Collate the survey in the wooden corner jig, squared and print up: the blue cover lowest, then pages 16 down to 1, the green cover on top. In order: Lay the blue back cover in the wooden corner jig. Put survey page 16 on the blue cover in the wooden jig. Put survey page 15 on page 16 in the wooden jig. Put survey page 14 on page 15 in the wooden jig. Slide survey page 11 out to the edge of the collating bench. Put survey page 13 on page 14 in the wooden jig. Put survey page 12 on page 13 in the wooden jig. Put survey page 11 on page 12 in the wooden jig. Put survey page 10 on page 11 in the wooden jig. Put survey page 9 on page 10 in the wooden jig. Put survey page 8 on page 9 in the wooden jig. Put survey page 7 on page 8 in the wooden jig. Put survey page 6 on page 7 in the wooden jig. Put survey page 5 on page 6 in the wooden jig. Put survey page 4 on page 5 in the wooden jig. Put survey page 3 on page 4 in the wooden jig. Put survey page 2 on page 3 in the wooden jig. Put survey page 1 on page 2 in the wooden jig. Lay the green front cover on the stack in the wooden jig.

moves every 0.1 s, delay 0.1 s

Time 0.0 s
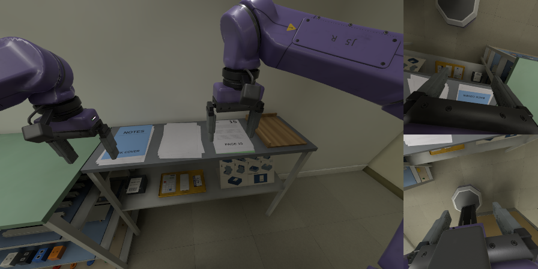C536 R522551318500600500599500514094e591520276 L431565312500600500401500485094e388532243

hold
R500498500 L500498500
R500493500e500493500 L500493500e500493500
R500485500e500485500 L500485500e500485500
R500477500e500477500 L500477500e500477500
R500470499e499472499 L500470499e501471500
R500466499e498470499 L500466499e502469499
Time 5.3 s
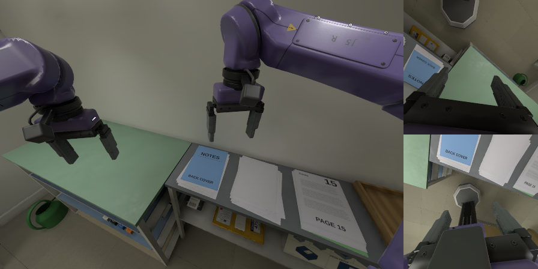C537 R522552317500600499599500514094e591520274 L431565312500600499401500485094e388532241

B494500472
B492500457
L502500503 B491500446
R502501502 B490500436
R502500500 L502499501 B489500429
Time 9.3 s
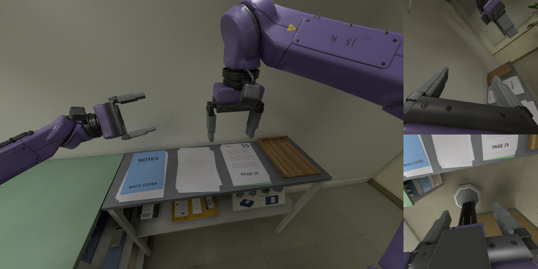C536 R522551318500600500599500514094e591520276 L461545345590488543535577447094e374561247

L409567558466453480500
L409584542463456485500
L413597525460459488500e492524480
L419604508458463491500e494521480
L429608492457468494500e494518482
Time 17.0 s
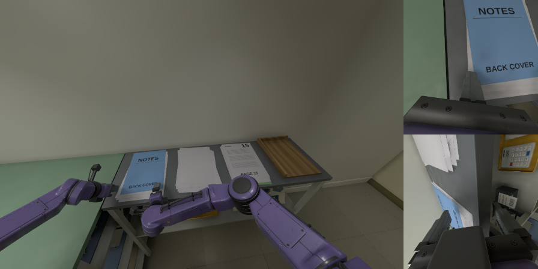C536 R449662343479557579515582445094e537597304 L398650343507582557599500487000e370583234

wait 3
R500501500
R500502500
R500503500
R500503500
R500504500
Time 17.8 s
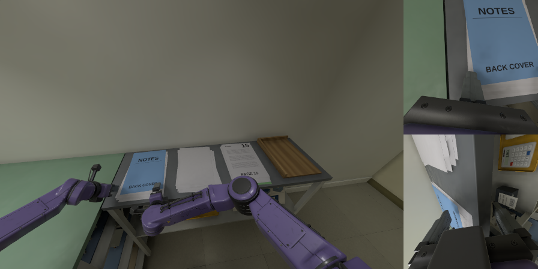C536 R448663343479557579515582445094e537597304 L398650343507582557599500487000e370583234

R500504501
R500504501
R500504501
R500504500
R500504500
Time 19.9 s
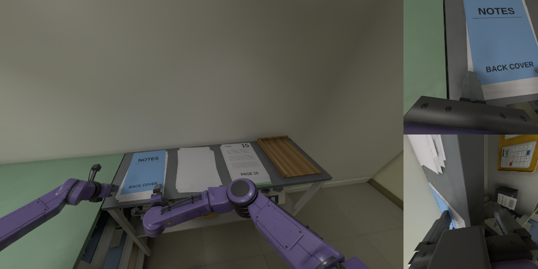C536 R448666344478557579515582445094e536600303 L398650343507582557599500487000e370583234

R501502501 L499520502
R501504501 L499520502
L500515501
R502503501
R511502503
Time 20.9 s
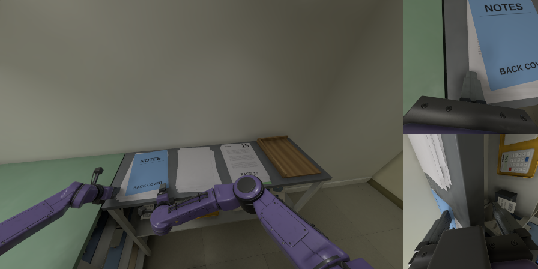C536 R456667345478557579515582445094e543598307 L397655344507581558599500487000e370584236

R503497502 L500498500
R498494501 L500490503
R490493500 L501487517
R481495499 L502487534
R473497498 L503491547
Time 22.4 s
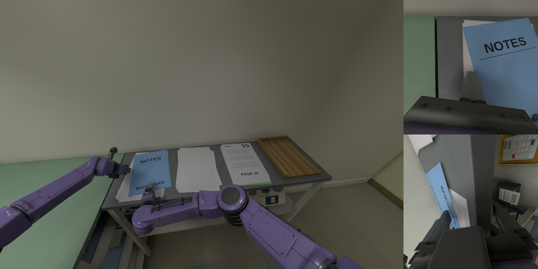C536 R439666344479557579515582445094e528601298 L399654373507582556599500487000e382589262

R501503498 L500508500
R504503490
R507503480
R511503468
R513504461
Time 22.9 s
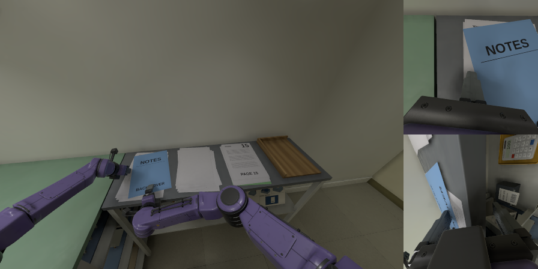C536 R439667343478556580515583446094e528602299 L399655374507581558599500487000e381589262

R515505457
R515505458
R513505465
R509504475
hold
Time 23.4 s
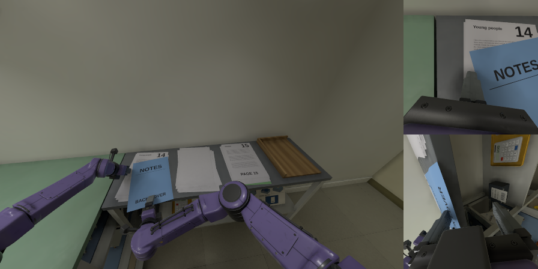C536 R444667328478556580515583446094e529599301 L398655374507581558599500487000e381590263

R502502495 L500507500
R500496501505501501500 L500499500
R499489504511501503500e493498497 L499490500
R498482506517500505500e492500496 L495485498
R498478505520500506476e493502495 L491480496
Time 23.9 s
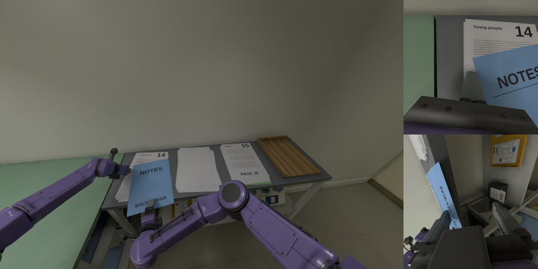C536 R446666324478553582514585449094e529598300 L399655373507582557599500487000e381589262

R498479504522500506500e493506493 L488480493
R498481504522501506460e492510491 L486481493
R498486505522501506470e492515489 L485484494
R498490505521501506500e493517488 L485486495
R499493503516500504500e495513491 L490489496
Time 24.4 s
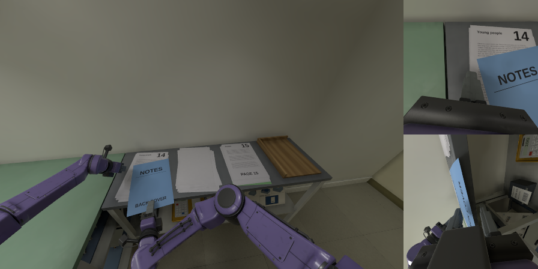C536 R445659326475527593507596474040e526600298 L394648371507582557599500487000e379586259

L494493497
hold
R500500500501500500460
hold
R500500500500500500500
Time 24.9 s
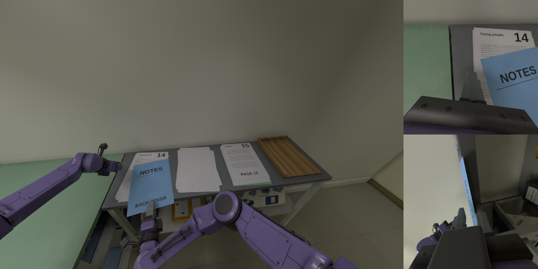C536 R445657327475513596504599488010e525603295 L392645370507582557599500487000e378585257

hold
hold
hold
R500478503501500500500e509495508
R500456507e512484515
R501438513502500501500e517471521
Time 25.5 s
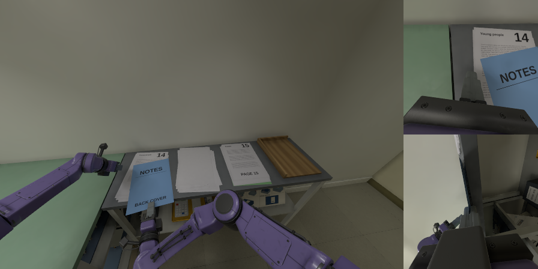C536 R445654327475512596504599488002e525603296 L392645370507582557599500487000e378585257

R502431517502499501500e517465522
R503429521
R504429523
R505429524501499500500
R506429524501498500500
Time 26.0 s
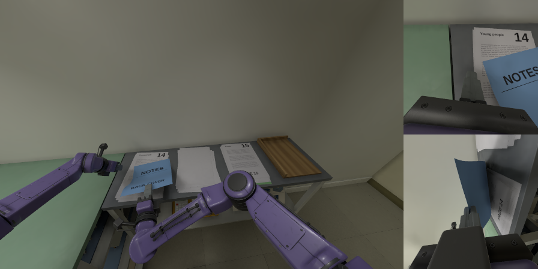C536 R445628334474511596503599489002e533591304 L392645370507582557599500487000e378585257

R507429523501497500500
R510429522501497501500
R515431522502498501500
R523435523
R535445525502501501500
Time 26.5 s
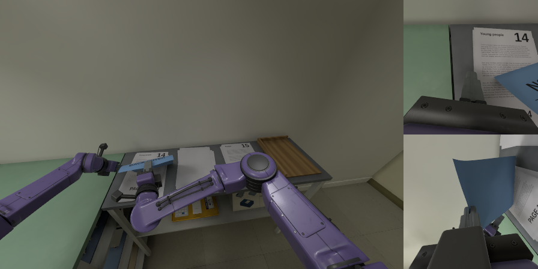C536 R449601343471510595503600491002e543577309 L392645370507582557599500487000e378585257

R547455527502503501500
R558466528503505501500
R564475529503506501500e557489501
R568483528503508500500e557493498
R570489528502508500500e559499495
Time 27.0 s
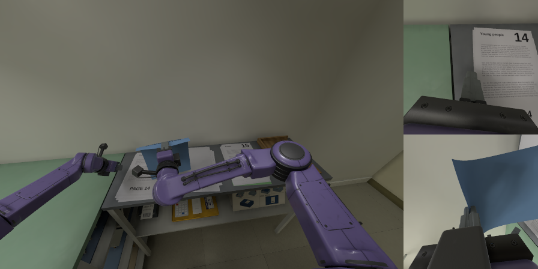C536 R469586354474507596502600494002e562568312 L392645370507582557599500487000e378585257

R571493527502508500500
R572495526502507501500
R572497524503505501500
R572497523503504501500e563509477
R571498522503502501500
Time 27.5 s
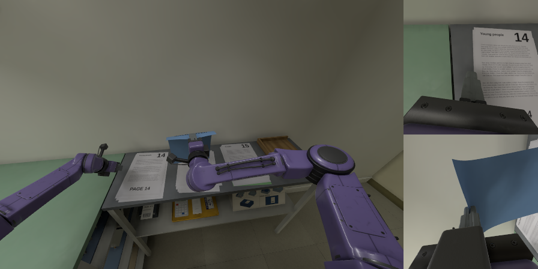C536 R496584364483504598501600497002e586568308 L392645370507582557599500487000e378585257

R571499521503501500500
R571499520503499500500
R572500519504498500500
R571500517504497501500
R571500516504496501500
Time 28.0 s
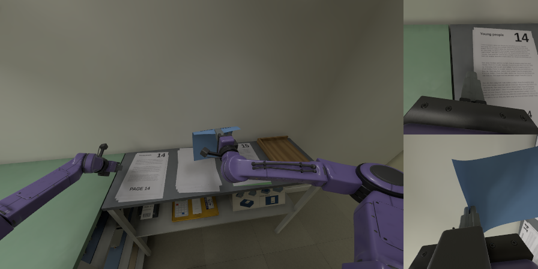C536 R524583372483499599500600501002e610572295 L392645370507582557599500487000e378585257

R571501516504495501500
R571502516504495501500
R571502517504495501500
R571501517503496501500
R571501519503497501500
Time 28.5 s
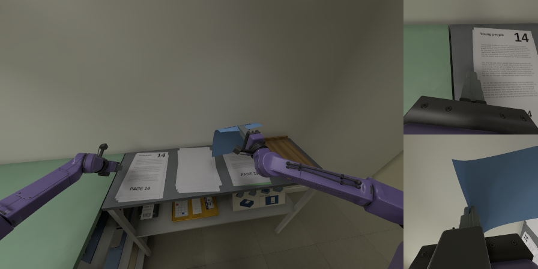C536 R551583379477493597498600506002e627576274 L392645370507582557599500487000e378585257

R571502520503498500500
R571502521503499500500
R571502522503500500500
R571502523503501501500
R571502524502503501500
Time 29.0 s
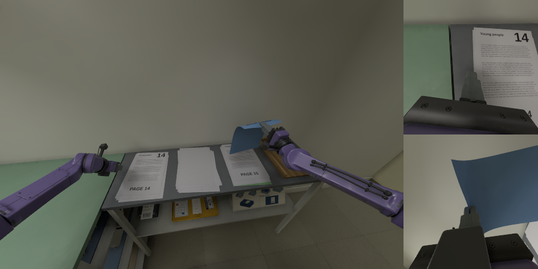C536 R578583387475489596498599511002e632577261 L392645370507582557599500487000e378585257

R571502526502504501500
R570501527502506501500
R570501528502506501500
R570501529502507500500e494502515
R570501529502507500500e492503519
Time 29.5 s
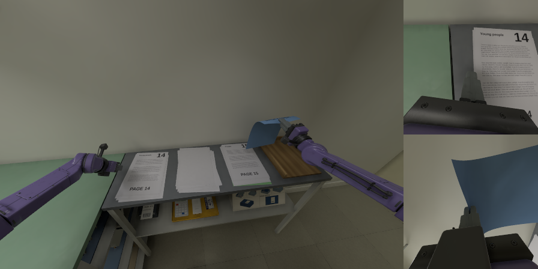C536 R606584397480486597497599514002e632578262 L392645370507582557599500487000e378585257

R570502529501507500500e490502524
R569502530501506501500e486501529
R567505528500505501500e483501533
R558516517499504500500
R547529502496502500500
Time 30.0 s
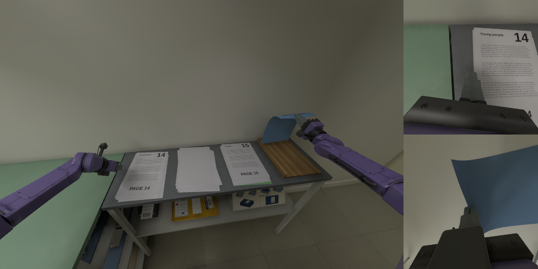C536 R633585408488484598499599516002e628578271 L392644370507582557599500487000e378585257

R532539480495501500500
R521543461494500500500
R513543448493500499500
R510544442493499499500
R507547442493499499500
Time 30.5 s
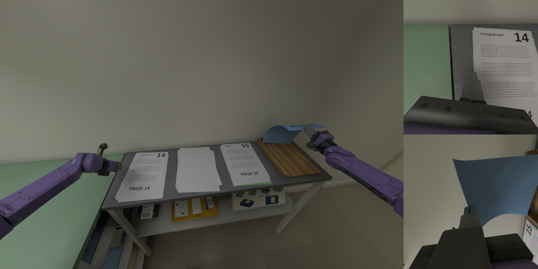C536 R644600398490492599499600508002e630579267 L392645370507582557599500487000e378585257

R506551445493499499500
R505555450493499499500
R505559454494499500500
R504562458494499500500
R504565462494500500500
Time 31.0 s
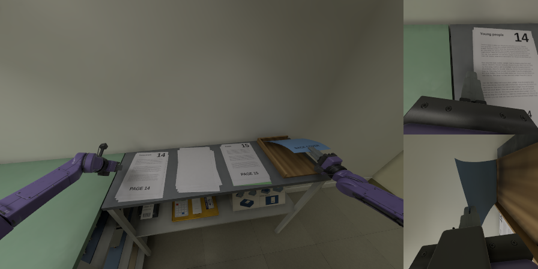C536 R647620378489501599500600499002e635580252 L392645370507582557599500487000e378585257

R504566466495500499500
R504566470496500499500
R503556476
R503543483
R502526489
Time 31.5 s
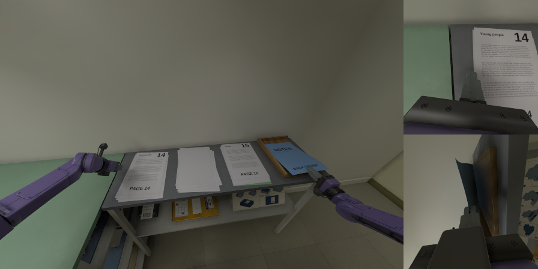C536 R648645366489506599501600494002e634582254 L392645370507582557599500487000e378585257

hold
hold
hold
R500501500
hold
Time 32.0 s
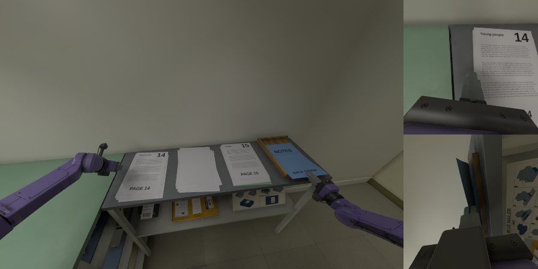C536 R648649364489507599501600493002e633583257 L392645370507582557599500487000e378585257

hold
hold
R499500503
R498500506
R497500508
R497500509
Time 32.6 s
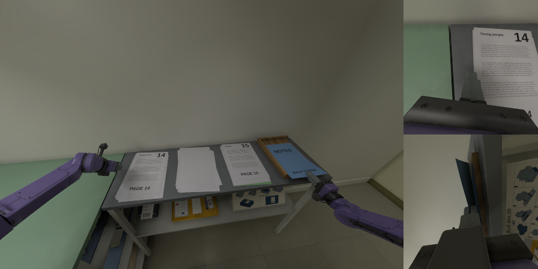C536 R648649365489507599501600493002e633584258 L392645370507582557599500487000e378585257

R497500509
R497500509
R497500509
R497499509
R497499509
